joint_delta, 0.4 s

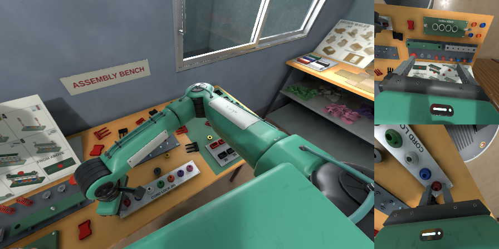R joints 79 2 -98 114 77 -87 46, 337 106 28, -1 0 -100, -92 38 0, 28. L joints 101 82 -74 127 -71 111 -132, 386 401 286, -1 0 -100, 0 100 0, 110. Torso joints 560. Base. Camera 126 -31 570, 61 -29 -74, -42 -91 0

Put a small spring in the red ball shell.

R516504522500524487491500 B500500500
